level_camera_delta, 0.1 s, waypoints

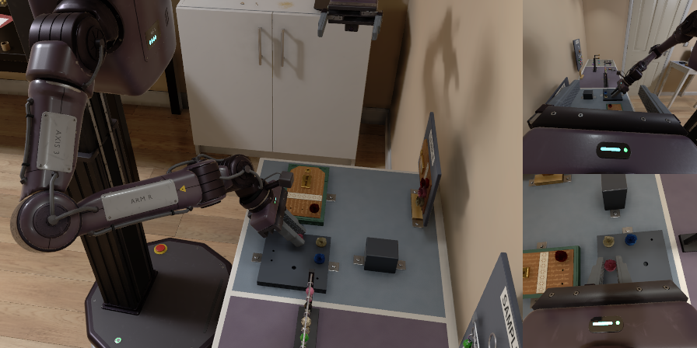R 63 857 753, 63 77 -11, -16 0 -99, 21. L 184 569 1103, -24 7 -97, -97 5 25, 110. Camera 893, -1 67 74, 100 2 0

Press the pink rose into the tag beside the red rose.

R497483531500500500479 L500500501500500500500
